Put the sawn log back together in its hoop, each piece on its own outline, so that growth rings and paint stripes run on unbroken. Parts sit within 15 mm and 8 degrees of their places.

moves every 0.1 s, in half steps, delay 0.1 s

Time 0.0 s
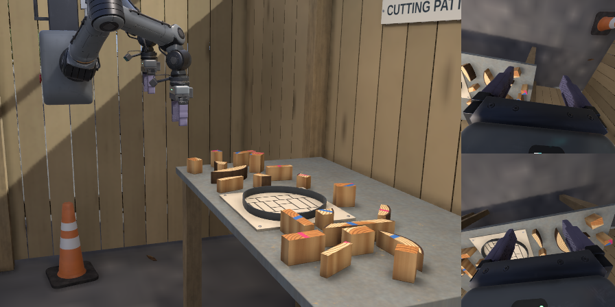C512 R453565674500600500467500594094e406475620 L413546758500600500467500594094e366442812

hold
B501498500
B502494500
B504488500
B507481501
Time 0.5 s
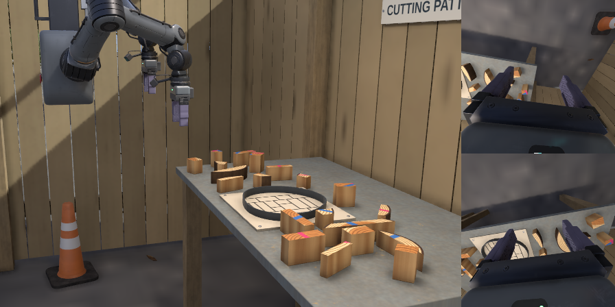C512 R454565672500600500467500594094e408475618 L415546756500600500467500594094e367442810

B510475501
B512469501
B513464501
B515459501
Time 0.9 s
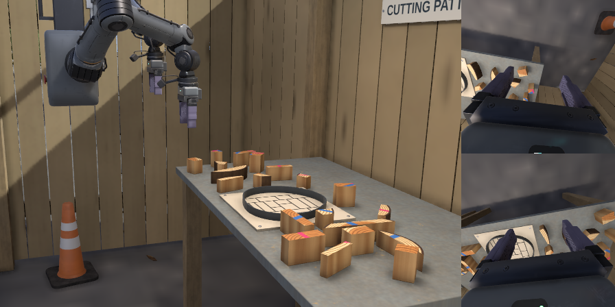C512 R462565663500600500467500594094e414475611 L423546747500600500467500594094e373442802

B517454501
B518450502
B520447502
B521443502
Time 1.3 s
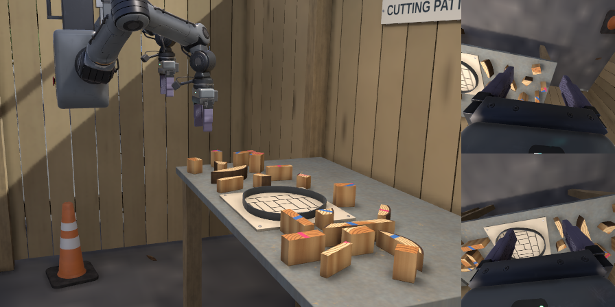C512 R479565644500600500466500594094e433475590 L439546727500600500466500594094e391442781

B523440502
B524437502
B524435502
B524434502
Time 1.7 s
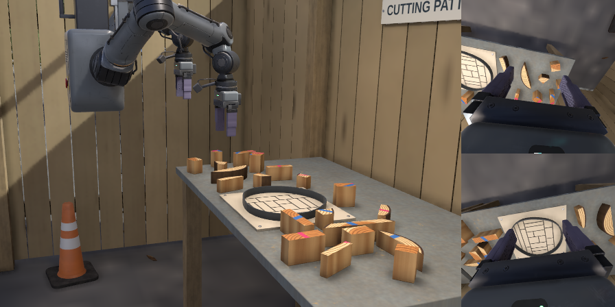C512 R499565622500600500465500594094e453475568 L458546705500600500466500594094e409442759

B524433502
B525433502
B525434502
B524435502
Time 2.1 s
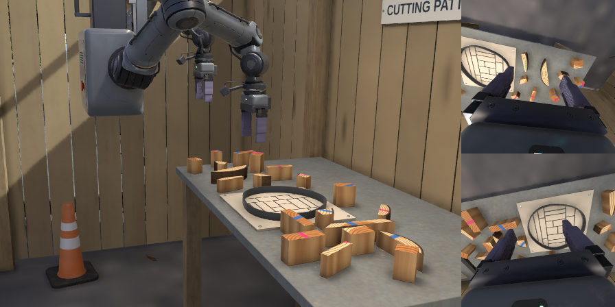C512 R520565599500600500465500594094e474475544 L479546682500600500465500594094e430442735

B524436502
B523438502
B522441502
B521444502
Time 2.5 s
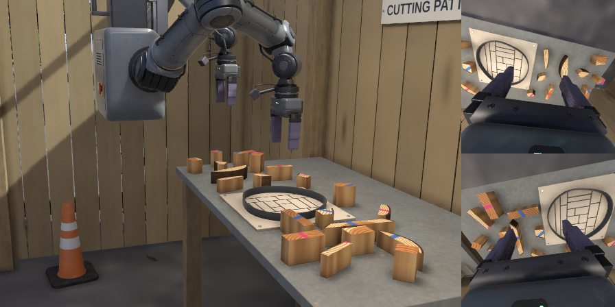C512 R540565577500600500464500593094e494475522 L498546660500600500464500593094e448442713

B520447501
B518451501
B516456501
B514461502
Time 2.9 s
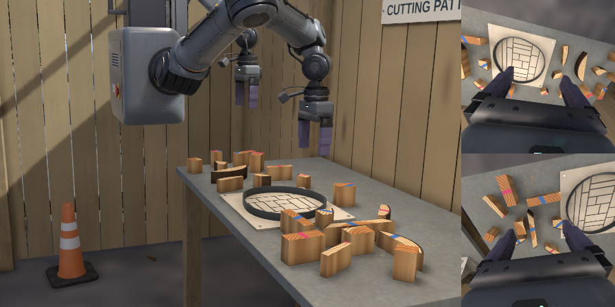C512 R555565560500600500464500593094e510475505 L513546642500600500464500593094e464442695

B512467501
B511472501
B509478501
B506484501
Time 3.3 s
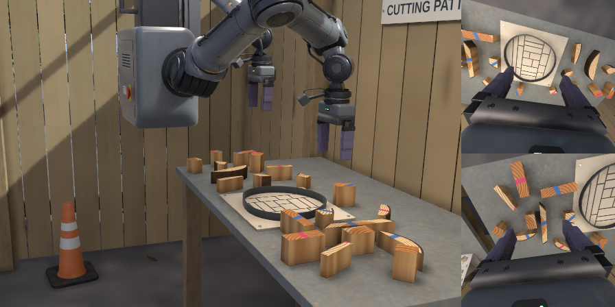C512 R565565550500600500464500593094e520475495 L522546632500600500464500593094e473442685

B503490500
B501495500
hold
hold
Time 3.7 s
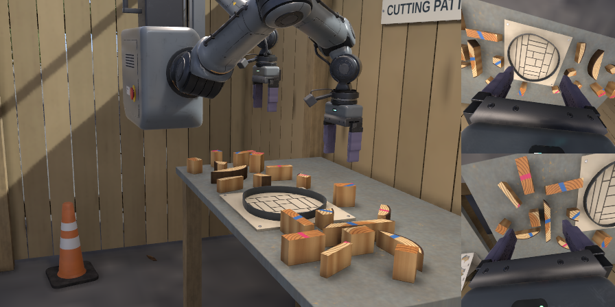C512 R567565548500600500464500593094e522475493 L524546630500600500464500593094e474442683

hold
hold
hold
hold
R501500498502502501500
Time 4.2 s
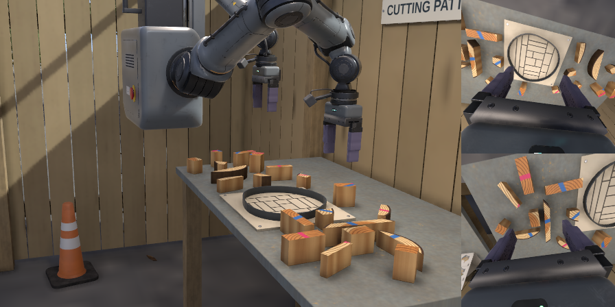C512 R566565548500600500464500593094e522475493 L524546630500600500464500593094e474442683

R503500495504502501500
R506502492506502499500
R506504487507504500500e489514485
R507504486509506501500e485514483
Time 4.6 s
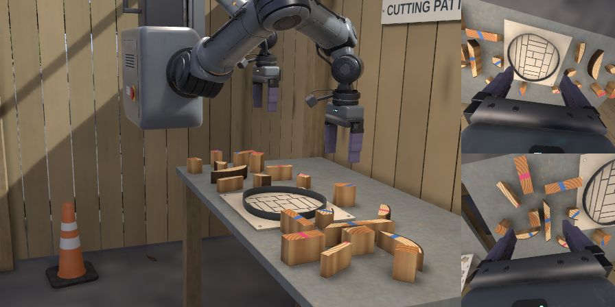C512 R567566547500600504465497594094e520478490 L524546630500600500464500593094e474442683

R509506487512506501500e484524477
R509508487513506502500e484530474
R509512487514504500500e484536474
R511516488516504501500e485542473
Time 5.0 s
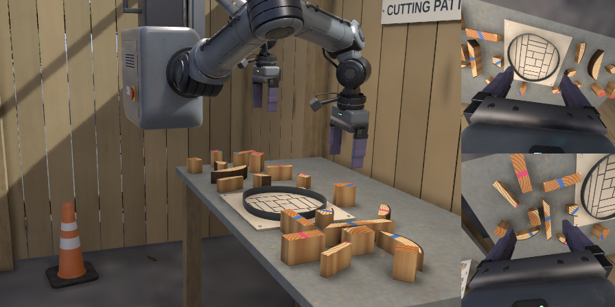C512 R569567544499599513470487594094e516484484 L524546630500600500464500593094e474442683

R510520492518504502500e488552472
R511524498521504502500e488554475
R511528505523502501500e490558479
R512530511525500503500e495564482
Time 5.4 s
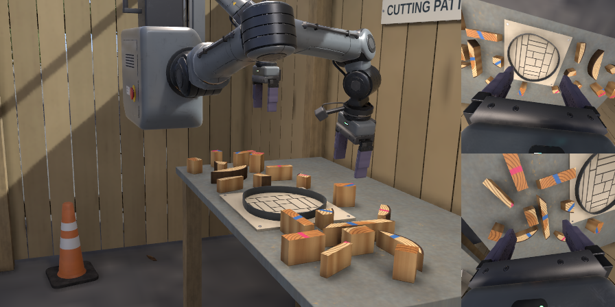C512 R571571542498597526472475593094e514493480 L524546630500600500464500593094e474442683

R513534521525496503500e502570487
R512536532525494503500e511574495
R511538541525492503500e517574500
R513538552523488501500
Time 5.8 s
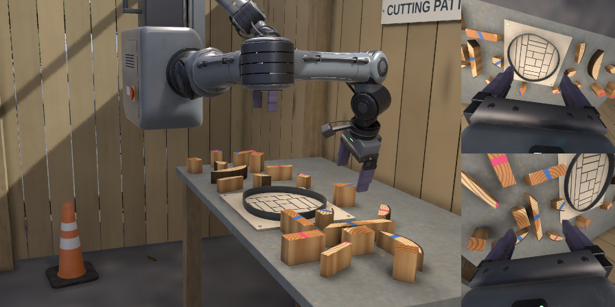C512 R574579547495590544471457585094e515508477 L524546630500600500464500593094e474442683

R512538564524484500500e530568516
R511536576524482500500e536564525
R512530586523480499500e545558533
R510528592518476498500e553550543
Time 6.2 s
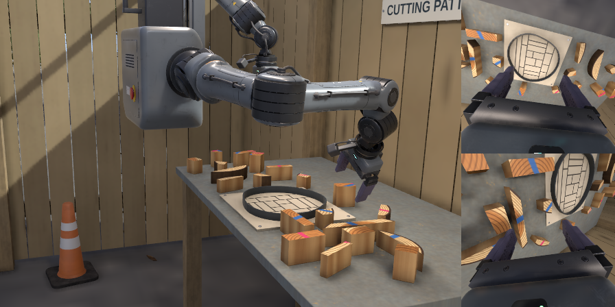C512 R577588563487579560461440570094e524527483 L524546630500600500464500593094e474442683

R508522595515474496500e558538549
R506516598515472493500e559530555
R503514599513468492500e564520563
R502510596508468491500e563508567
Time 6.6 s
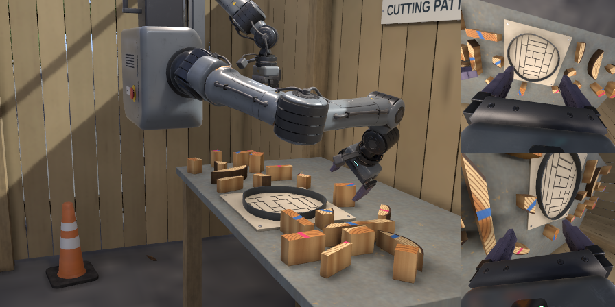C512 R578592585476572566445434552094e538534496 L524546630500600500464500593094e474442683

R504506590503470488500e562494569
R504506580499470487500e558484571
R507508568495470487500e556474574
R512510554490474486500e548468572
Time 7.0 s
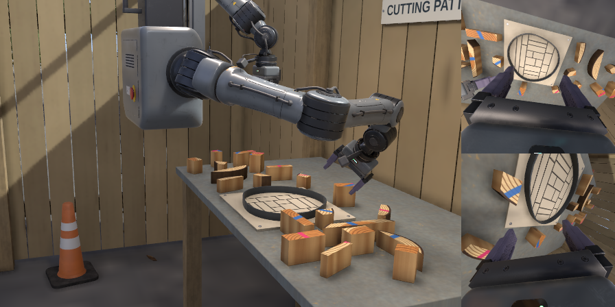C512 R579594602468572561431438537094e548533508 L524546630500600500464500593094e474442683

R517510538484478484500e539462568
R524512521480482484500e534454564
R533510508477486484500e532446563
R541506497474490482500e525444559
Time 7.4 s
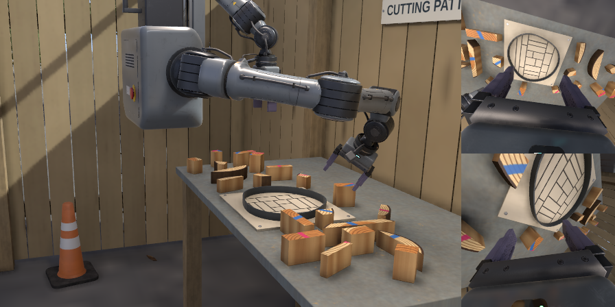C512 R583596611467582547418450529094e558524523 L524546630500600500464500593094e474442683

R546500486474492482500e517448553
R550494476474494482500e513446548
R554490471474498482500e508446542
R554484471476498481500e503448541
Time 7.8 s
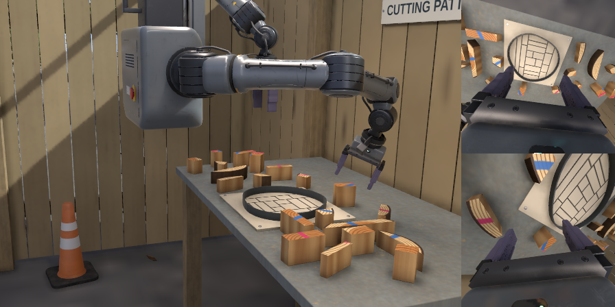C512 R594596607478594525410470532094e562509538 L524546630500600500464500593094e474442683

R552478470478500483500e501454534
R551472472481500482500e499456530
R545474473482500483500e497464525
R539474475485500487500e496466524
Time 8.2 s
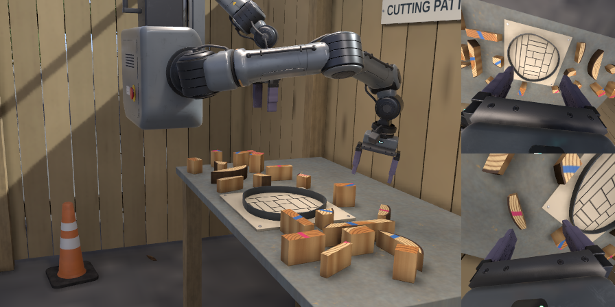C512 R606591601491599510407488535094e562500544 L524546630500600500464500593094e474442683

R532476478488502489500
R526480484490502490500
R516486487493500493500
R509492494
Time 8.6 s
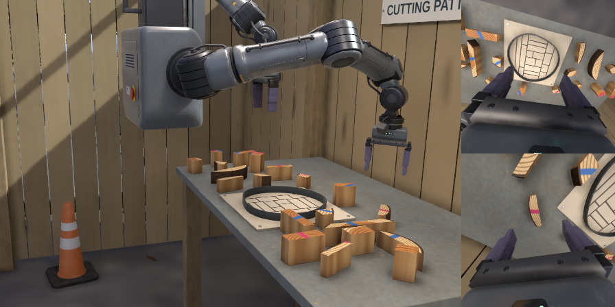C512 R613586597499600501407499537094e561495547 L524546630500600500464500593094e474442683

R504498498498500499500
R500500500
hold
hold
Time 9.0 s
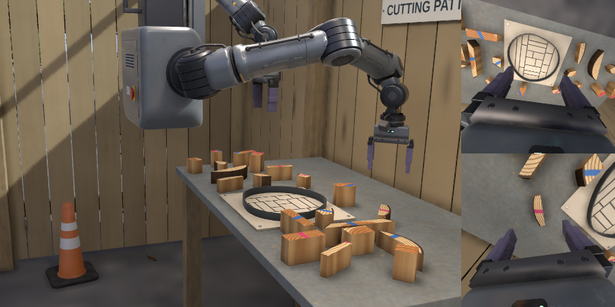C512 R613586596500600500407500537094e561495547 L524546630500600500464500593094e474442683

R500498500
R500492500e499488502 L500492500e500492500
R500478500e499474502 L500478500e500478500
R502464501e500462500 L500464500e500464500
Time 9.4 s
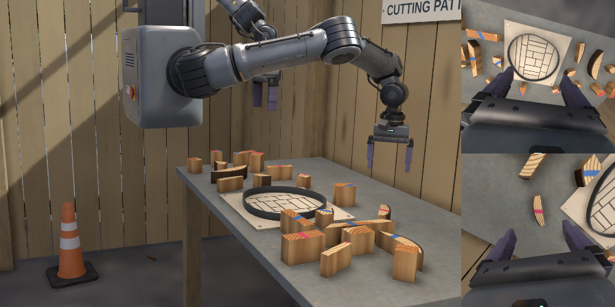C512 R613583596500600500407500537094e561492548 L524544630500600500464500593094e474440683

R500454500e500456500 L500454500e497456501
R500448500e498452499 L500448500e494454501
R500452500e498454499 L500450500e497458501
R501458498e500458500 L500458500e500460500
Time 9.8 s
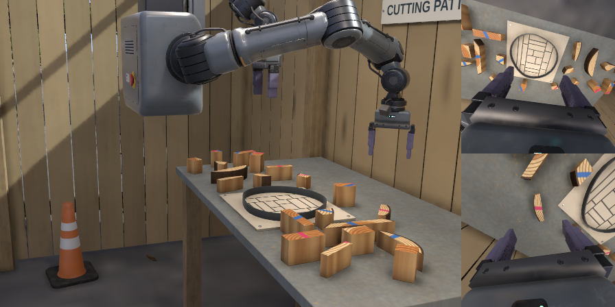C512 R613573596500600500407500537094e561485547 L524534630500600500464500593094e473432683

R500460500e500460500 L500460500e501460498
R500460500e500460500 L500460500e501460498
R500460500e500460500 L500460500e500460500
R500462500e500462500 L500462500e500460500
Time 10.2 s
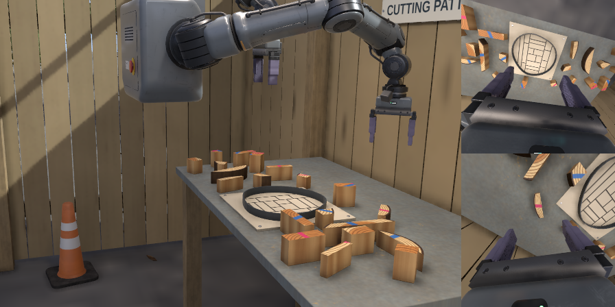C512 R613563596500600500407500537094e561473548 L524524630500600500464500593094e473421683

R500466500e500464500 L500466500e503462499
R500478500e502470501 L500478500e508466498
L500492500
R500498500
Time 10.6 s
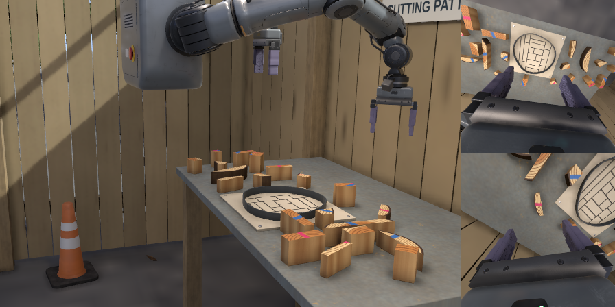C512 R613558596500600500407500537094e561467548 L524519630500600500464500593094e475414682

hold
hold
hold
R500504500500500500460 L499502504500496500460
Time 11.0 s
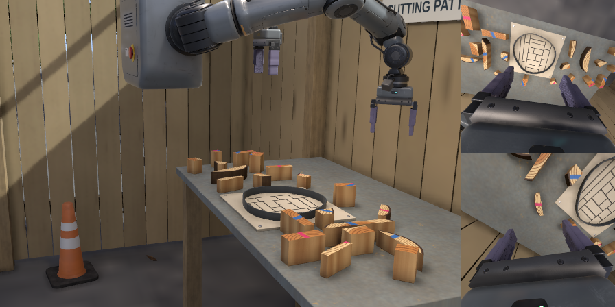C512 R613558596500600500407500537094e561467548 L524519630500600500464500593094e474415683

R500510500500500500460 L501510513500488500460
R499526502500502500460 L501526530500472500460
R499542502 L502540550500454500500
R500554500 L504552573500432500500
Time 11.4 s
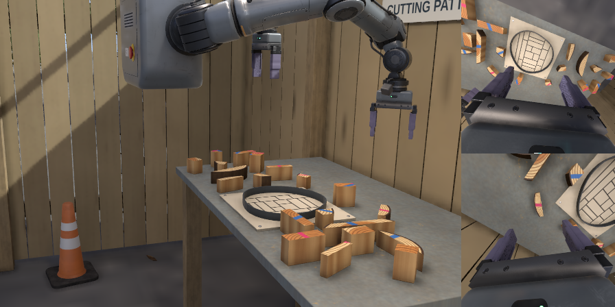C512 R613564596500600500407500537080e562470548 L524524637500600500445500583080e477417688

R502560501500498500473 L505562588500418500470
R500564500 L505564595500410500500e514536565
R500564500 L504564597500408500500
R500564500 L504564597500408500500e513558584
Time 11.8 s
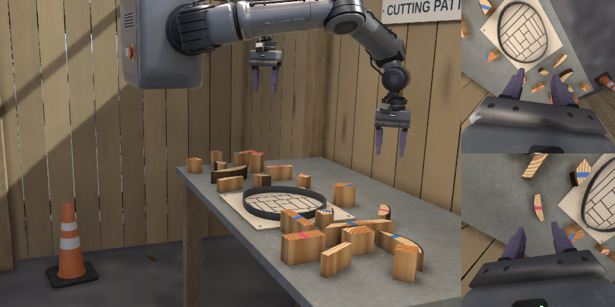C512 R613578596500600500407500537053e563479550 L525539657500600499405500530050e480425703

R500564500 L506564598501408498500e514582604
R500564500 L504564600503406499500e505600610
R500564500 L504564597502408501500e493606602
R500564500e500548510 L503564587500418500500e487590579
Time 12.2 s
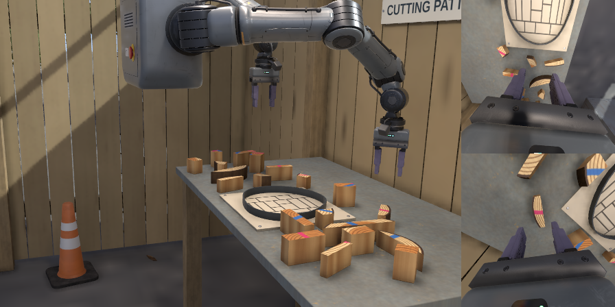C512 R613592596500600500407500537053e564487553 L526553679500600500408499460050e481446726

R500562500 L505562574501430498500e485580560
R501558498 L504562551501450498500e496570538
R501550498 L501564530500472500500
R500534500 L503564514500488500500
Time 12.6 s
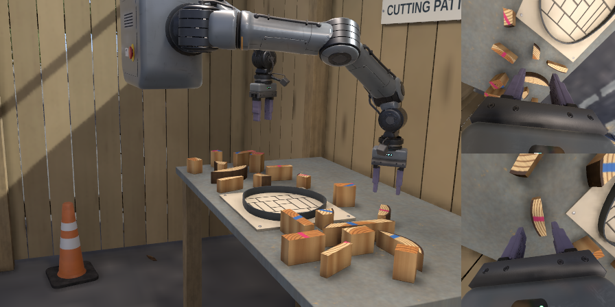C512 R613605596500600500407500537053e563497556 L527567691500600499431499428050e480461735

R500520500 L501564503e515544506
L501564498501500498500e514554507
L500564500e514556505
L500562500e512560503
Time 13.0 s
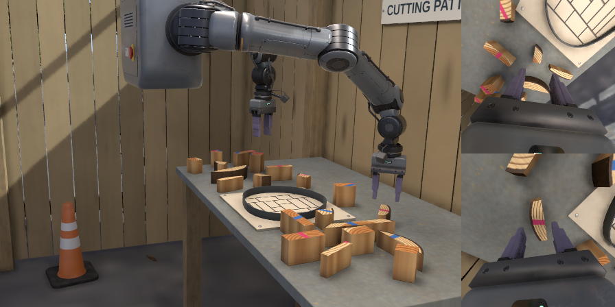C512 R613608596500600500407500537053e563499557 L527582692500600500432500427050e483473736

L501562498e511558502
L500564500
L500564500
L500562500
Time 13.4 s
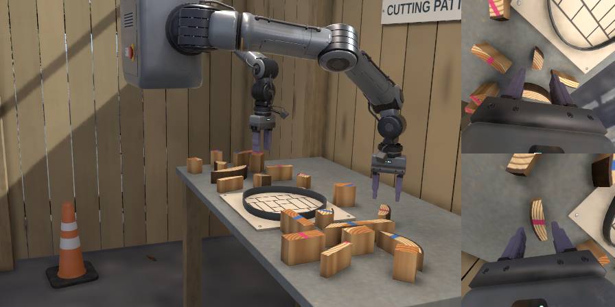C512 R613608596500600500407500537053e563499557 L527594692500600500432500427050e485482736

Re500500500 L500558500e503554499
L498544499e496548502
L498528499
L502514501
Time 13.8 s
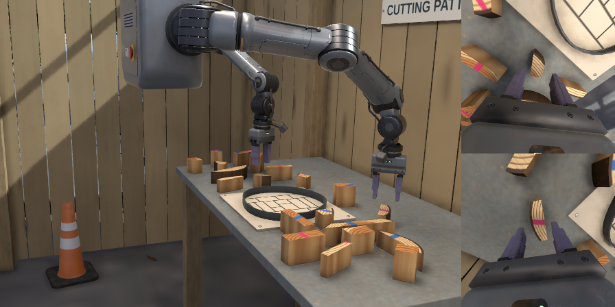C512 R613608596500600500407500537053e563499557 L527606692500600500432500427050e486492736

hold
hold
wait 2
R500510500
R500522500
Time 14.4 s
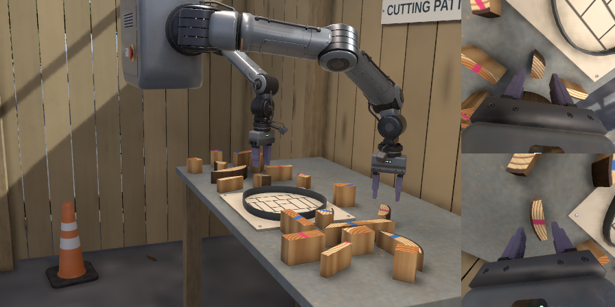C512 R613607596500600500407500537053e563499557 L527607692500600500432500427050e486493735

R500532500500502500500 L500500500
R500536500
R500536500
R500532500
